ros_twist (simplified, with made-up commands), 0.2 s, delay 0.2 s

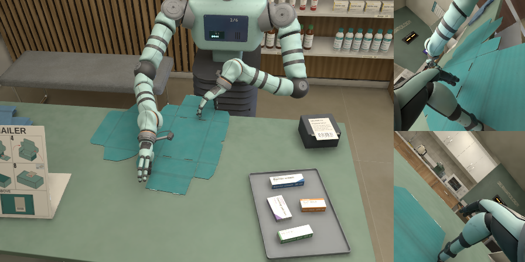R 785 -201 38, 58 3 -81, 81 5 58, 81, tips 11 -8 104, 18 89 104, 3 90 105. L 394 -45 20, 17 -14 -97, -74 63 -22, 81, tips 15 11 103, 18 -89 104, 3 -90 105. Base. Camera 1565 132 967, -73 -14 -67, -16 99 -4

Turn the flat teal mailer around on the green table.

right_twist: {linear: {x: 0.027, y: -0.029, z: 0.083}, angular: {x: 0.02, y: 0.02, z: -0.02}}
right_gripper: {position: 0.081}
right_thumb: {thumb_x: -0.011, thumb_y: -0.002, thumb_z: 0.002}
right_index: {index_x: 0.000, index_y: 0.000, index_z: 0.000}
right_middle: {middle_x: 0.000, middle_y: 0.000, middle_z: 0.000}
left_twist: {linear: {x: -0.026, y: 0.029, z: 0.079}, angular: {x: 0.02, y: 0.03, z: -0.04}}
left_gripper: {position: 0.081}
left_thumb: {thumb_x: -0.004, thumb_y: 0.007, thumb_z: 0.000}
left_index: {index_x: 0.000, index_y: 0.000, index_z: 0.000}
left_middle: {middle_x: 0.000, middle_y: 0.000, middle_z: 0.000}
cmd_vel: {linear: {x: 0.000, y: 0.000}, angular: {z: 0.00}}
